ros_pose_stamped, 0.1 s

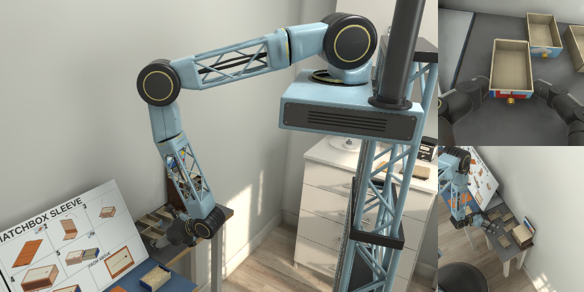R 593 86 810, 76 -25 -60, -26 -96 6, 51, tips 0 -38 176, 30 120 161, 0 36 178, -30 119 162. Camera 35 1046 1653, 31 -86 -40, -94 -34 1
pose: {position: {x: 0.5932, y: 0.0856, z: 0.8102}, orientation: {x: 0.887, y: -0.106, z: 0.441, w: 0.086}}
gripper: {position: 0.0506}
thumb: {thumb_x: 0.0000, thumb_y: -0.0380, thumb_z: 0.1759}
index: {index_x: 0.0303, index_y: 0.1196, index_z: 0.1614}
middle: {middle_x: 0.0000, middle_y: 0.0359, middle_z: 0.1777}
ring: {ring_x: -0.0303, ring_y: 0.1192, ring_z: 0.1615}

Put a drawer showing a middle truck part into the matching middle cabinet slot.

pose: {position: {x: 0.5666, y: 0.0778, z: 0.8274}, orientation: {x: 0.887, y: -0.106, z: 0.442, w: 0.086}}
gripper: {position: 0.0358}
thumb: {thumb_x: 0.0000, thumb_y: -0.0330, thumb_z: 0.1749}
index: {index_x: 0.0303, index_y: 0.1118, index_z: 0.1672}
middle: {middle_x: 0.0000, middle_y: 0.0295, middle_z: 0.1764}
ring: {ring_x: -0.0303, ring_y: 0.1112, ring_z: 0.1675}
